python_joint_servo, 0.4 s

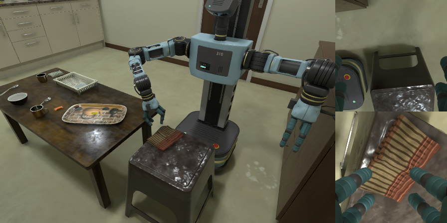R joints 76 48 -85 99 94 -74 -67, 475 -134 75, -5 32 -95, -41 86 31, 43, tips 19 -30 131, 19 29 131, -19 30 131, -19 -29 131. L joints 109 66 -91 77 -86 108 7, 489 446 277, 0 0 -100, 100 -9 0, 112, tips 19 66 131, 19 -66 131, -19 -66 131, -19 66 131. Torso joints 370. Camera 1128 350 705, -69 -44 -57, -54 84 1
right.servo_j([1.333, 0.837, -1.491, 1.720, 1.647, -1.283, -1.169])
right.gripper.move(0.043)
right.move_thumb(0.019, -0.030, 0.131)
right.move_index(0.019, 0.029, 0.131)
right.move_middle(-0.019, 0.030, 0.131)
right.move_ring(-0.019, -0.029, 0.131)
left.servo_j([1.905, 1.158, -1.582, 1.350, -1.505, 1.884, 0.117])
left.gripper.move(0.112)
left.move_thumb(0.019, 0.066, 0.131)
left.move_index(0.019, -0.066, 0.131)
left.move_middle(-0.019, -0.066, 0.131)
left.move_ring(-0.019, 0.066, 0.131)
torso.move(0.370)

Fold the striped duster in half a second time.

right.servo_j([1.393, 0.712, -1.510, 1.644, 1.587, -1.421, -1.519])
right.gripper.move(0.044)
right.move_index(0.019, 0.030, 0.131)
right.move_ring(-0.019, -0.030, 0.131)
